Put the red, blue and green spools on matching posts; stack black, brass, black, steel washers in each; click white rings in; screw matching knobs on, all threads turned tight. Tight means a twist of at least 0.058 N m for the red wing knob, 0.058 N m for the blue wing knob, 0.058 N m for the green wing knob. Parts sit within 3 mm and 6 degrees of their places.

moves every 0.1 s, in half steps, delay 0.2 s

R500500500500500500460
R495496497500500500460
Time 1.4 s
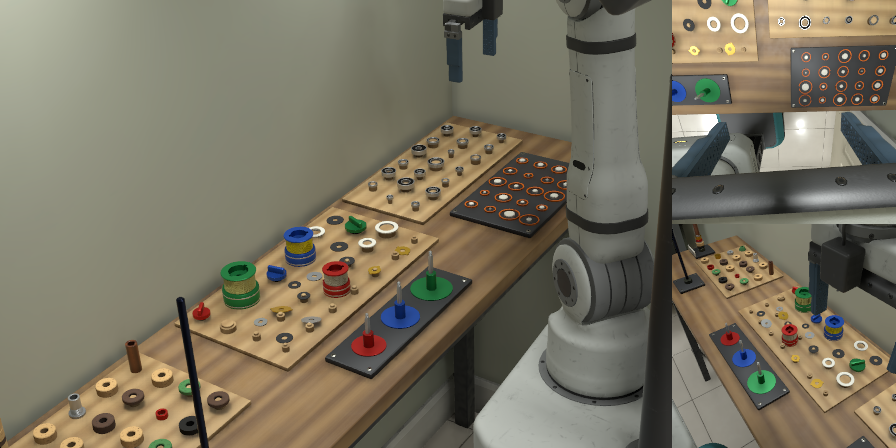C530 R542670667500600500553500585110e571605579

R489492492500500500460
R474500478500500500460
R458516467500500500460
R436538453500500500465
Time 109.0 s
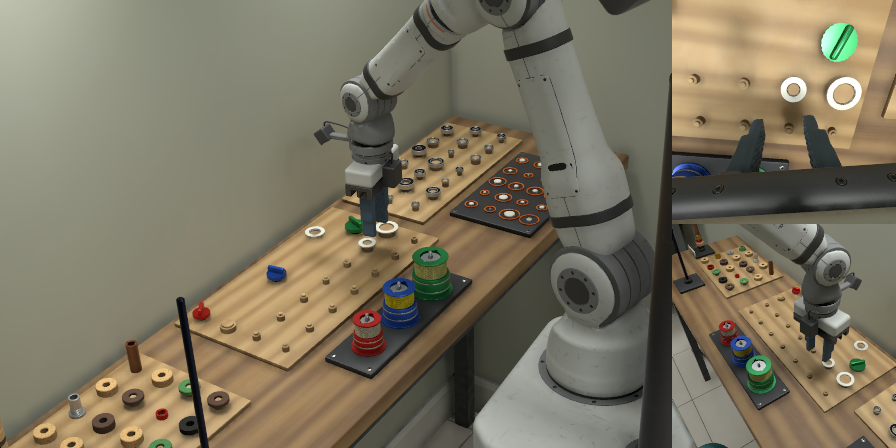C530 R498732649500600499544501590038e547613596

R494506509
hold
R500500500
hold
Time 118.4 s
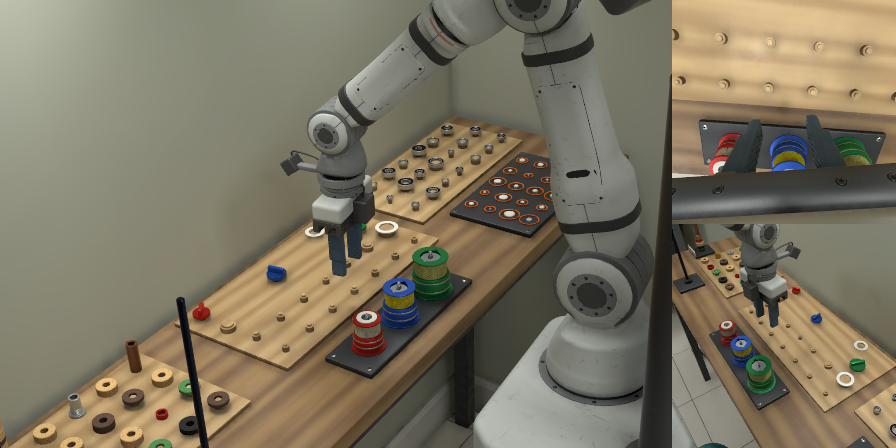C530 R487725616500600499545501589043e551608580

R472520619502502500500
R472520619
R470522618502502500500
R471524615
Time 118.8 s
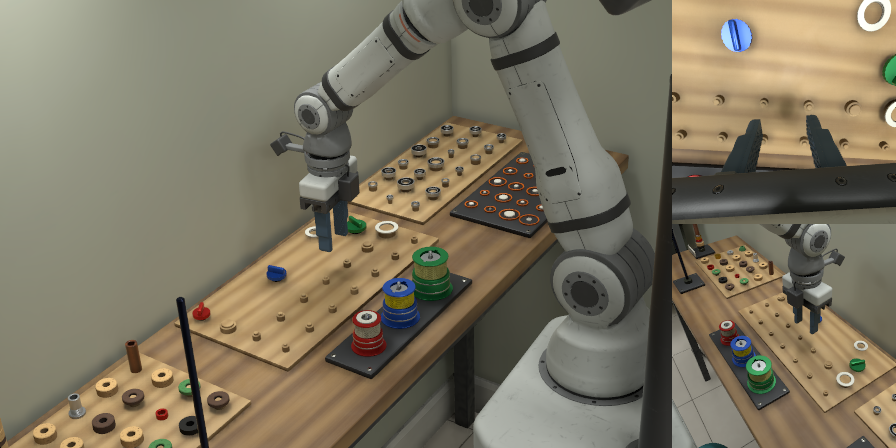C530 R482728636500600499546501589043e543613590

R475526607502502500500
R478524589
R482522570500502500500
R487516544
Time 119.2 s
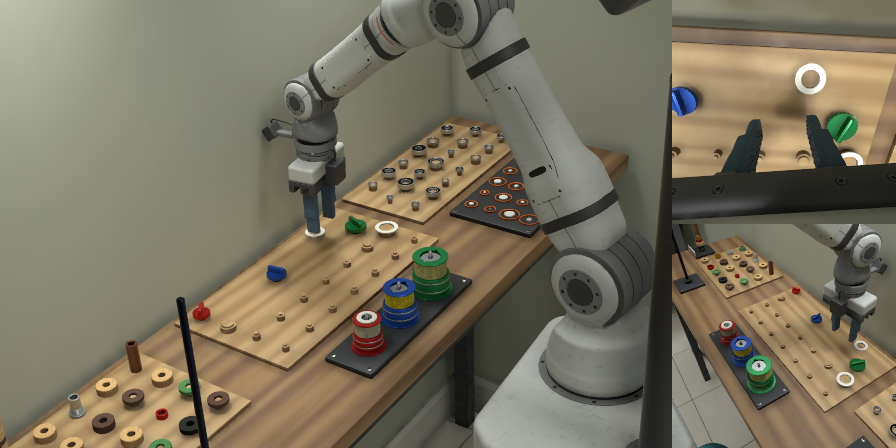C530 R476733660500600500547500588043e533623607

R495510526502502500500
R498502510
R500500502
hold
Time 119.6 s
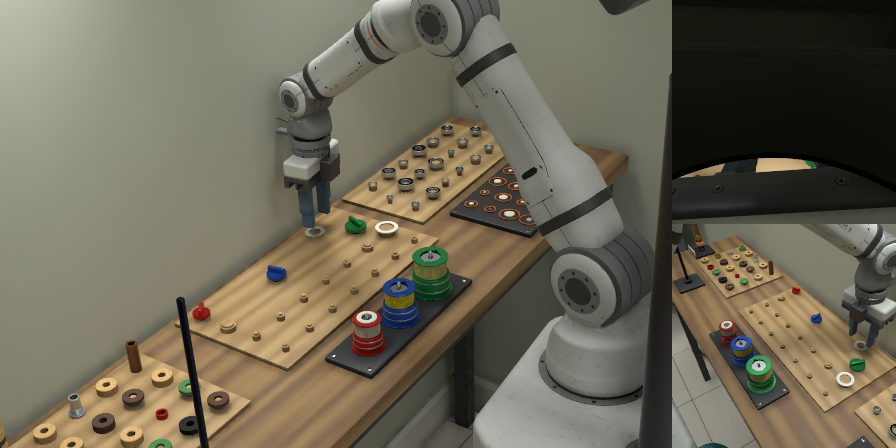C530 R475736667500600500548500588043e531627611

hold
hold
R500510498
R500520498
R500530498
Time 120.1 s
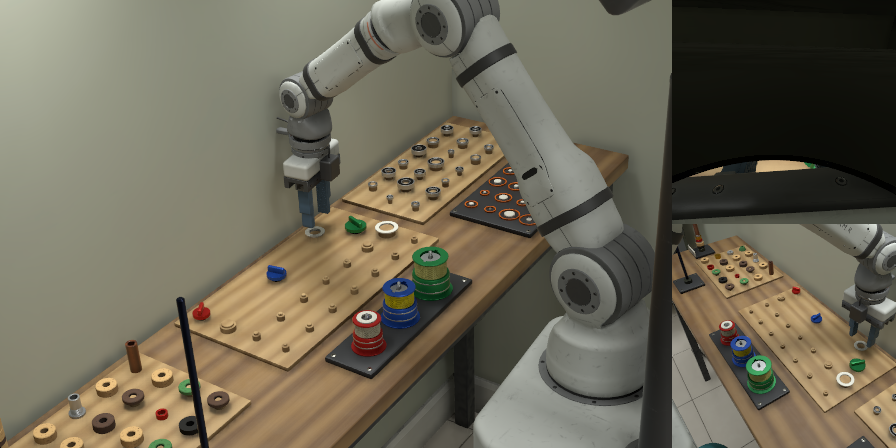C530 R475736667500600500548500588043e531627611

R500532500
R500526500
R500516500
R500506500
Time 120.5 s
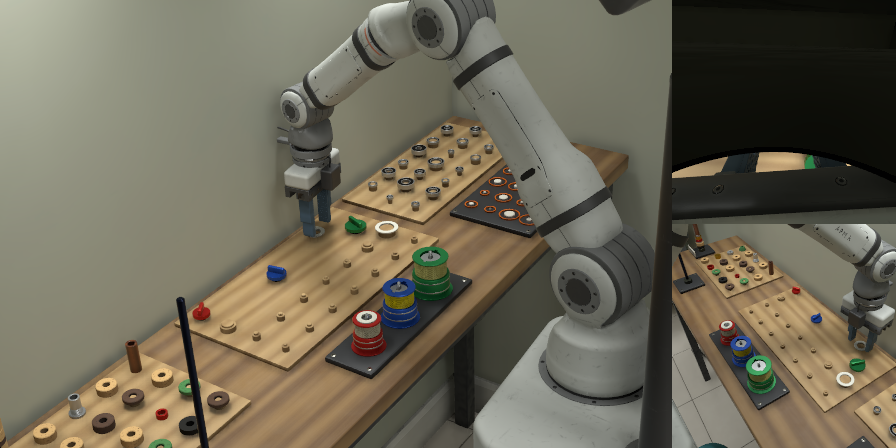C530 R475742667500600500548500588043e529629613

hold
hold
hold
R500498500500500500488
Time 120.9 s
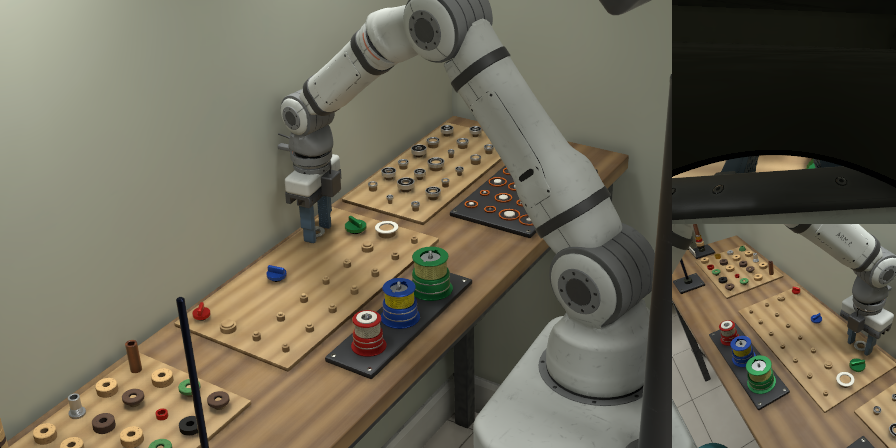C530 R475743667500600500548500588043e528630613

hold
hold
hold
R500494500
R500480500500500500496
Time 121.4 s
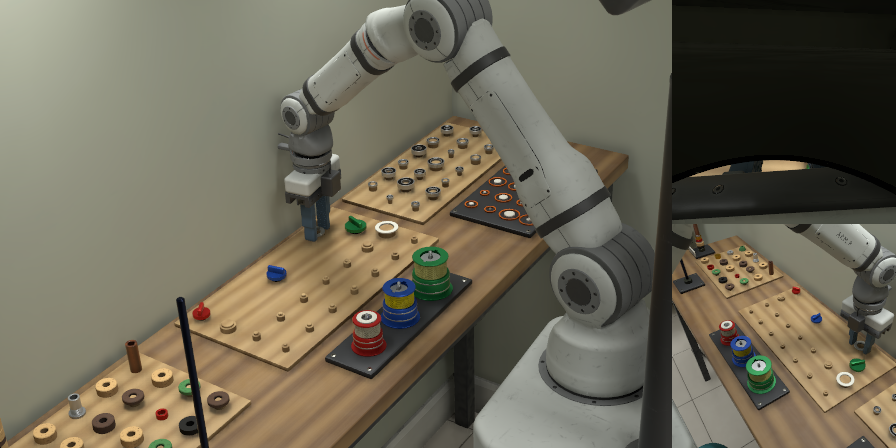C530 R475743667500600500548500588034e528629613

R504462493
R513444478
R524436452
R540436424
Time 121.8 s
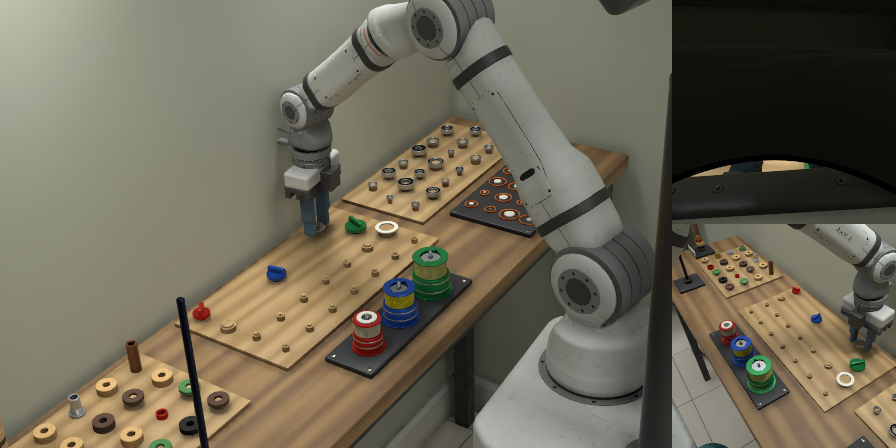C530 R475738666500600500548500588034e531626610

R550444402
R556456391
R558466385
R560476383
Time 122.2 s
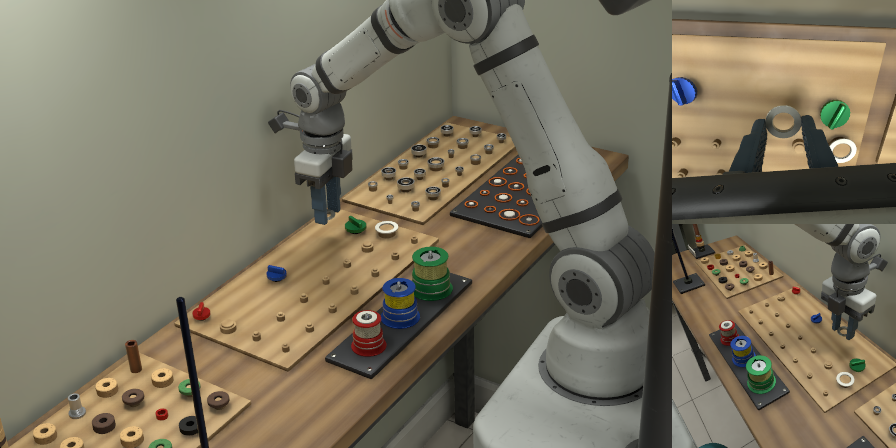C530 R481727653499600501548500588034e539617599

R560480383
R560486383
R558490385
R557496387
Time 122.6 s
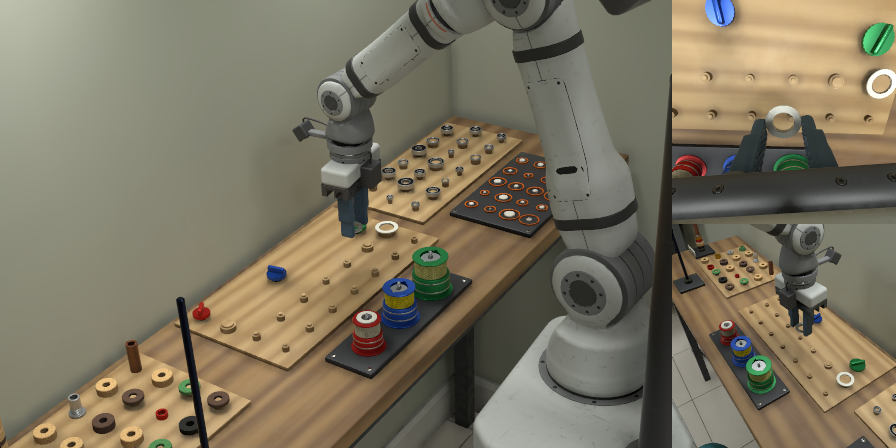C530 R493722630499600501548499588034e553608583

R551500398
R541504416
R528506442
R517506465
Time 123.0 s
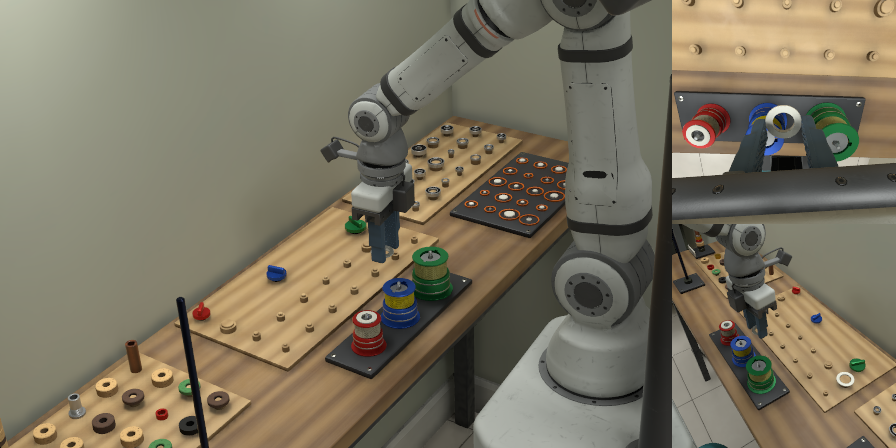C530 R505720606499600501548499588034e571605568

R510504482498500500500
hold
hold
hold
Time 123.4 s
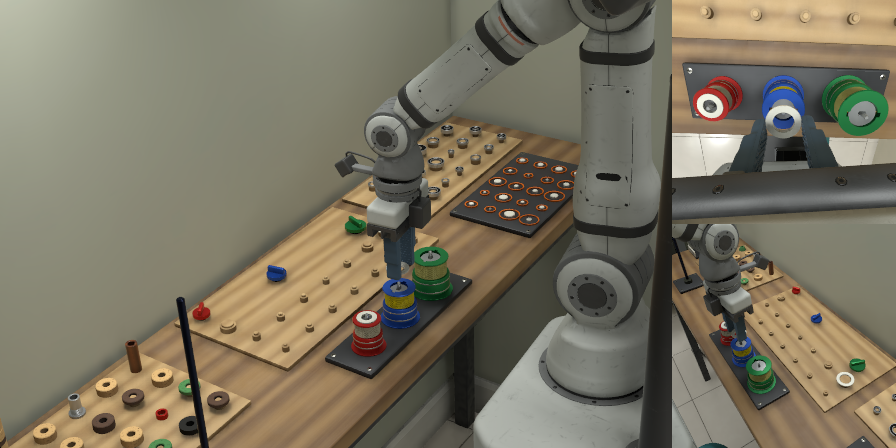C530 R509721599500600500548500588034e574604567

R500508502
R500520502
R500532502
R498536500
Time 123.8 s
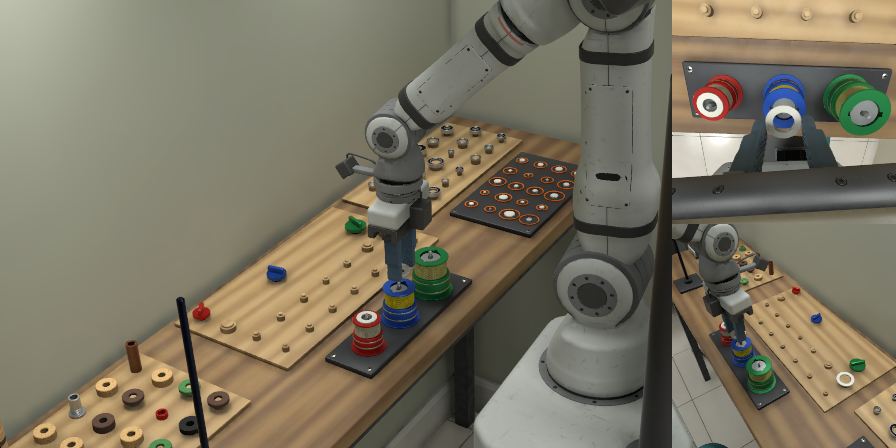C530 R509723600500600500548500588034e573605568

R500528500
R500516500
hold
R500502500
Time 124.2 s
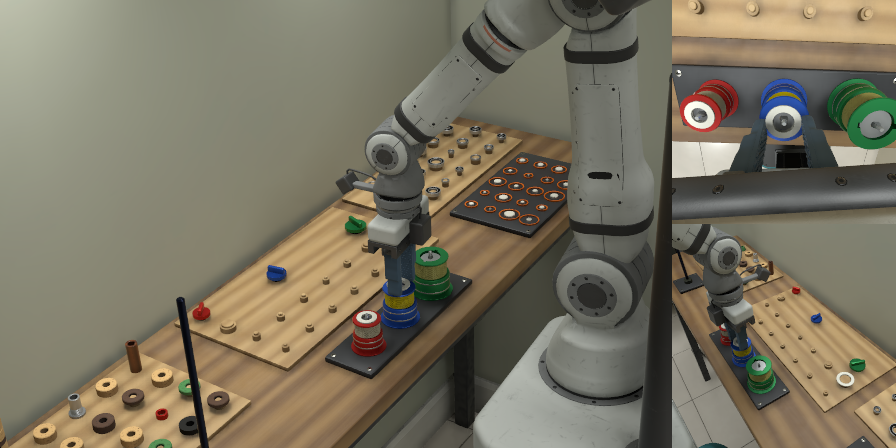C530 R508729600500600500548500588034e568605570

hold
hold
R500500500500500500510
R500500500500500500505
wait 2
R498498502
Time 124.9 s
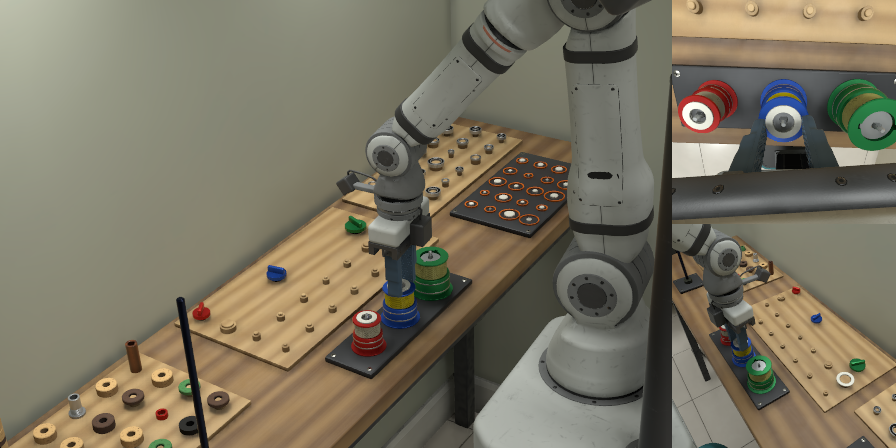C530 R508729600500600500548500588043e568605570

R495494503
R493490503
R493490503
R495492503
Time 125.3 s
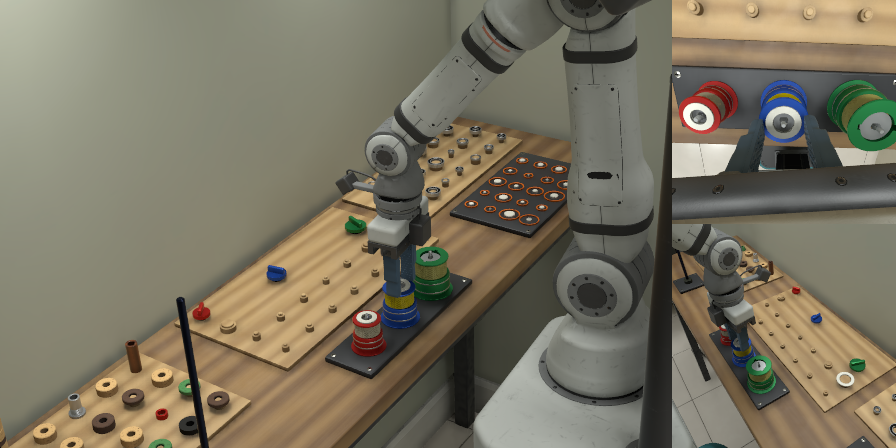C530 R508728600500600500548500588039e568605570

hold
hold
hold
R500500500500500500483
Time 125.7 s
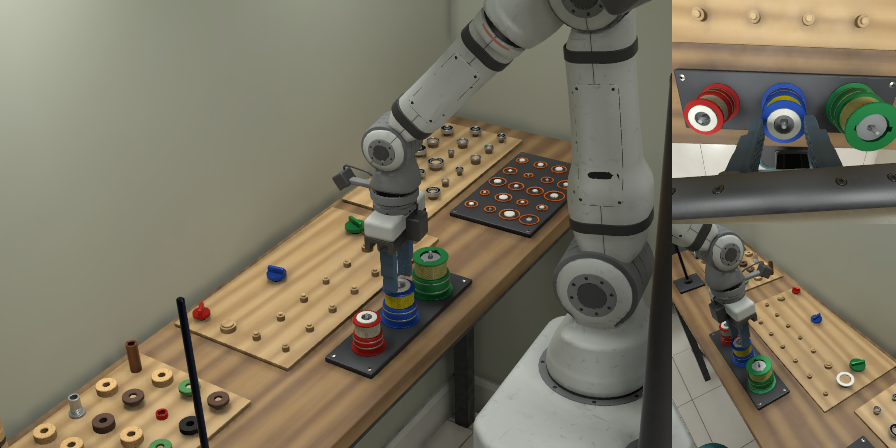C530 R507727600500600500548500588039e569605570

hold
hold
hold
hold
hold
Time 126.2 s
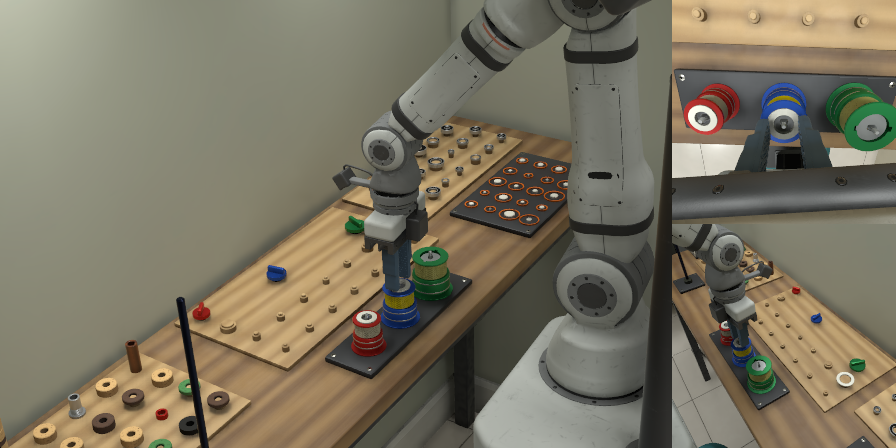C530 R507727600500600500548500588022e569605570

R500504500
R500510500
R500514500
R500516500
R500522500
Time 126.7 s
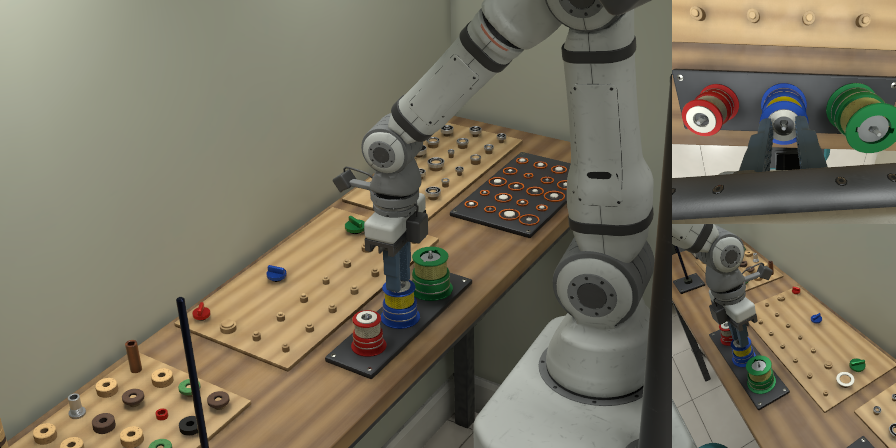C530 R507728600500600500548500588022e568605570

R500526500
R500528500
hold
R500520500
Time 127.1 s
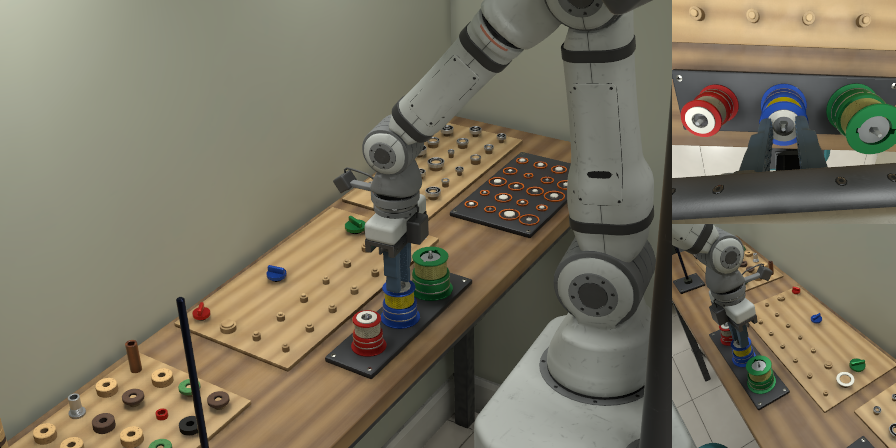C530 R507728600499600500548500588022e567605570

R500506498
R500500498
hold
R500498500
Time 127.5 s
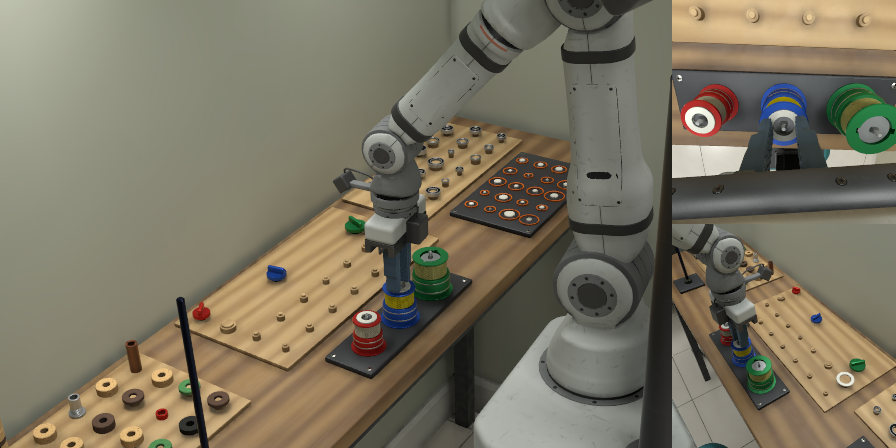C530 R507728600500600500548500588022e568605570

hold
hold
hold
R500488500500500500526
R499476504
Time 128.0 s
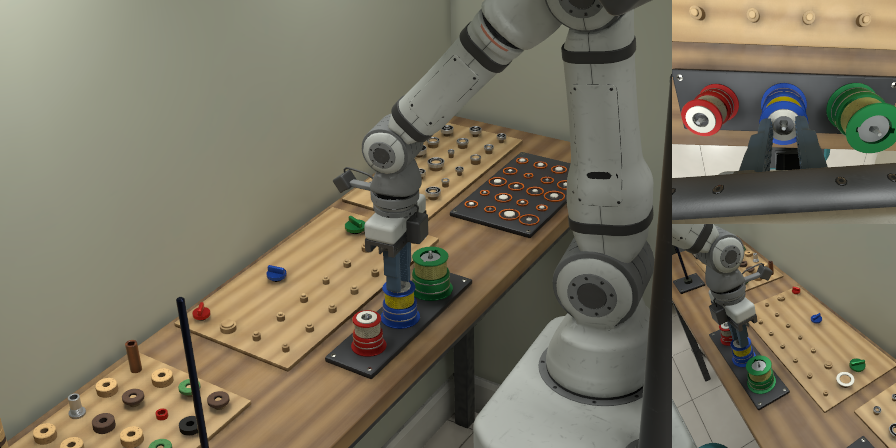C530 R507728600500600500548500588022e568605570

R499468526500504500500
R497472555500506500500
R497484589500508500500
R496500611500508500500
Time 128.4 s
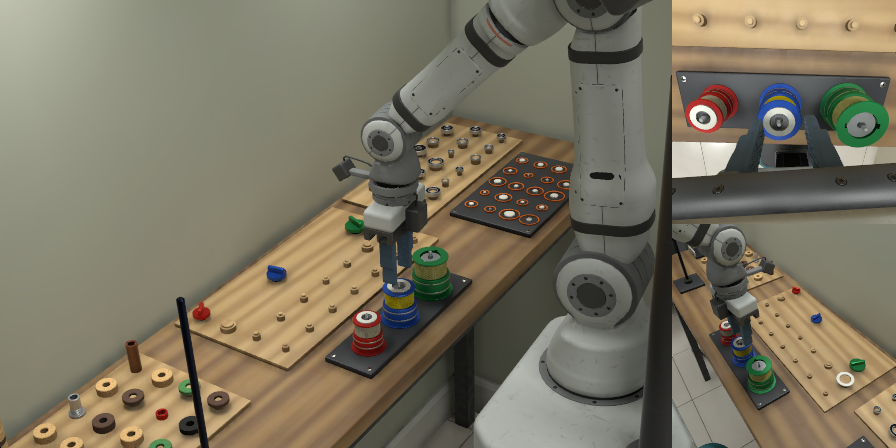C530 R507723605500600500550500587048e570605569

R496512624500510498500
R493518625500510498500
R493522625502512500500
R493526625502512500500
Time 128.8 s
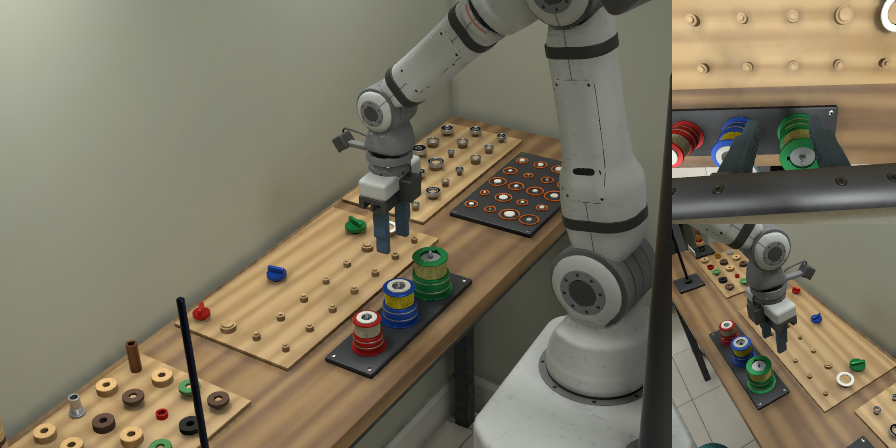C530 R506724628500600499555501583048e560607580

R496528622502512500500
R496530613502510500500
R495528595502510500500
R495526575502510500500
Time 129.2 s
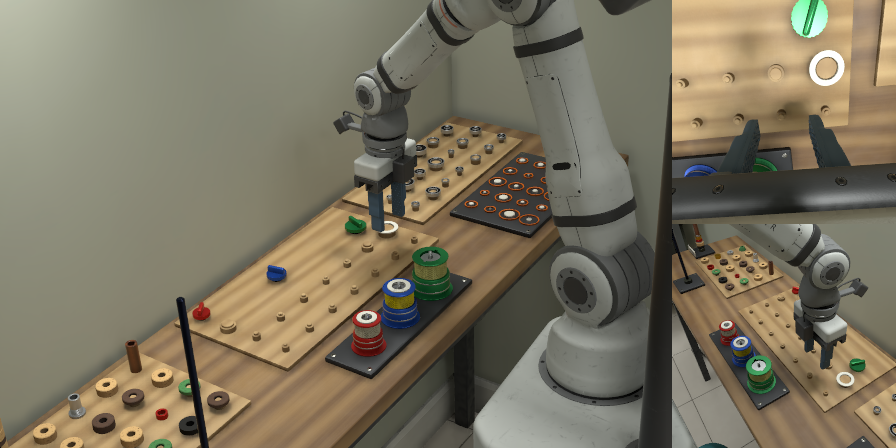C530 R505729652500600499562501579048e551612596

R497520546502508498500
R499512526500506500500
R500504510500504500500
hold
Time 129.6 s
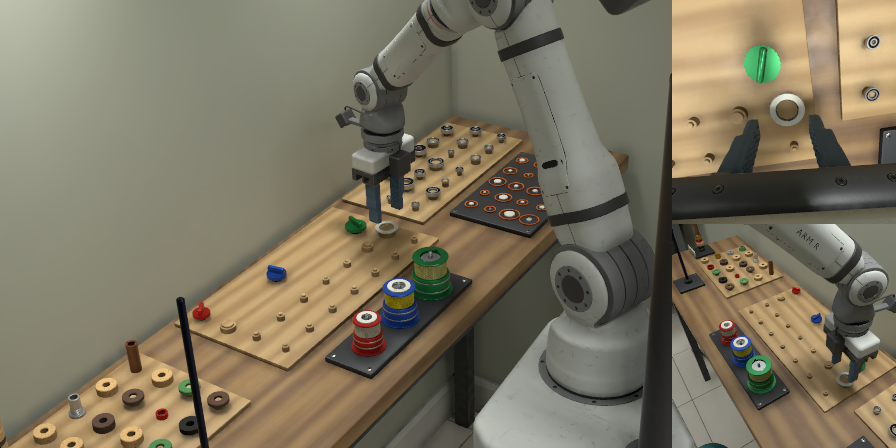C530 R505733663500600500566500575048e548616604

R500500500
hold
hold
R500510500
R500520500
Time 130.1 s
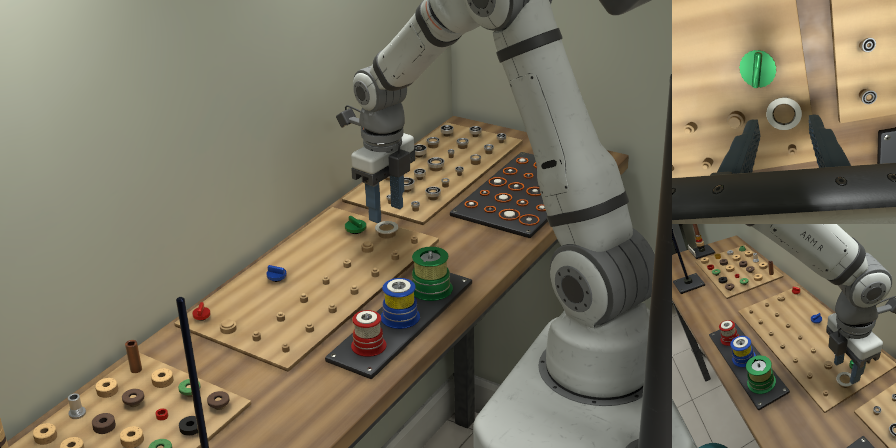C530 R505733664500600500567500574048e547616605

R500532502
R500532500
R500526500
R500516500
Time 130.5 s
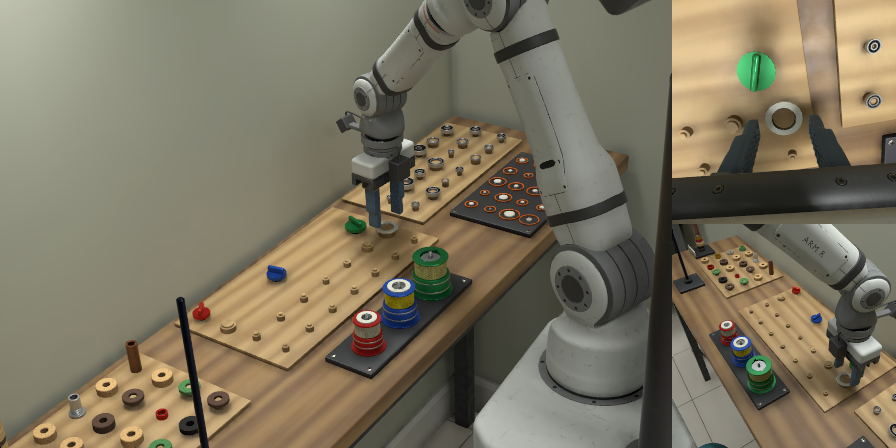C530 R505738664500600500567500574048e546618607

hold
hold
hold
R500500500502500500488
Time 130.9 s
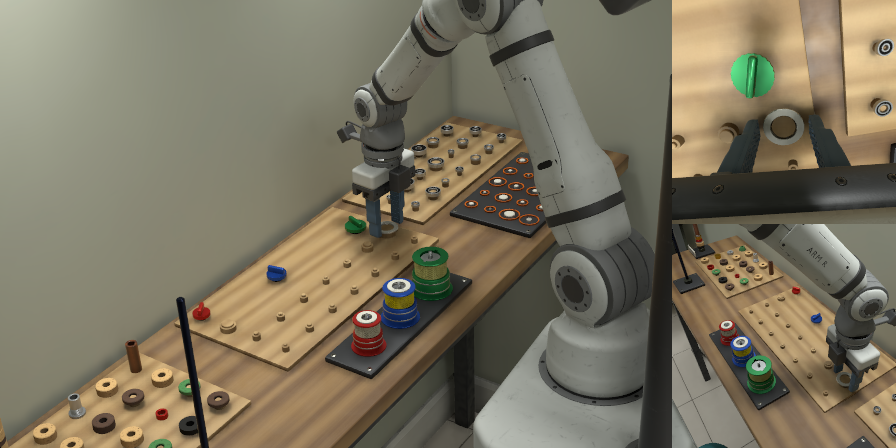C530 R504741664500600500567500574048e545619608

hold
R500500498500500500500
R500498500
R500496500
R500486500
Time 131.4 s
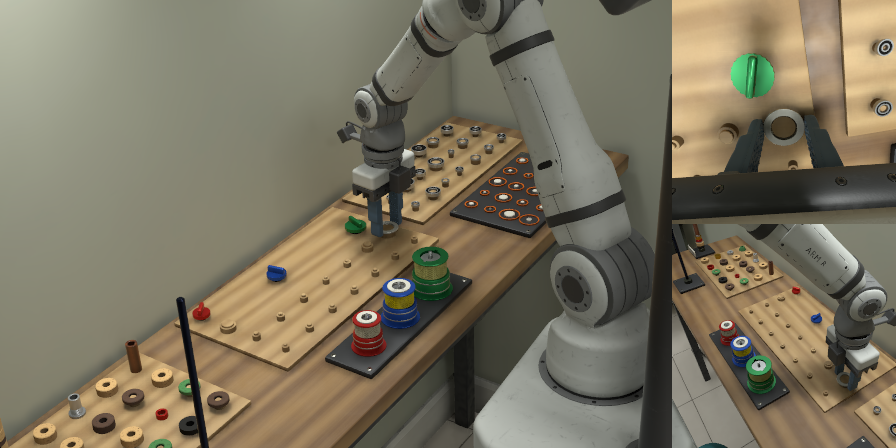C530 R505741664500600500567500574039e545619608

R500472498500500500496
R504450489
R510436471
R520428439
